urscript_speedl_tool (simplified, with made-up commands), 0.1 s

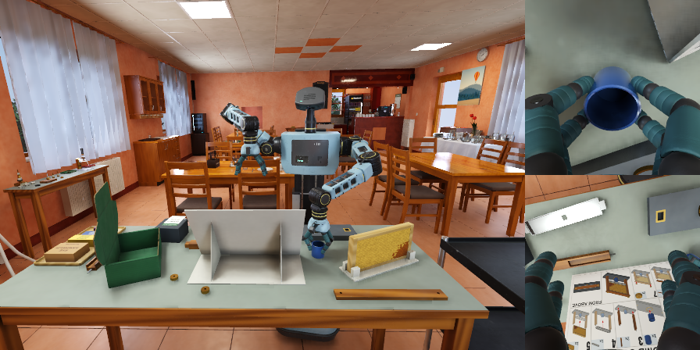R -58 268 1150, 0 100 0, 98 0 -19, 112, tips 19 -66 131, 19 66 131, -19 66 131, -19 -66 131. L 222 549 957, 0 100 0, -85 0 52, 36, tips 19 26 130, 19 -26 131, -19 -26 130, -19 26 130. Base. Camera 590, 0 24 97, 100 2 0

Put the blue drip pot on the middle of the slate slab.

right: speedl(in_tool([0.000, 0.000, 0.000, 0.00, 0.00, 0.00]), a=5)
right: rq_move(0)
right: set_thumb([0.000, 0.000, 0.000])
right: set_index([0.000, 0.000, 0.000])
right: set_middle([0.000, 0.000, 0.000])
right: set_ring([0.000, 0.000, 0.000])
left: speedl(in_tool([0.000, 0.000, -0.070, 0.00, 0.00, 0.00]), a=5)
left: rq_move(208)
left: set_thumb([0.000, 0.000, 0.000])
left: set_index([0.000, 0.000, 0.000])
left: set_middle([0.000, 0.000, 0.000])
left: set_ring([0.000, 0.000, 0.000])
set_base([0.000, 0.000, 0.00])
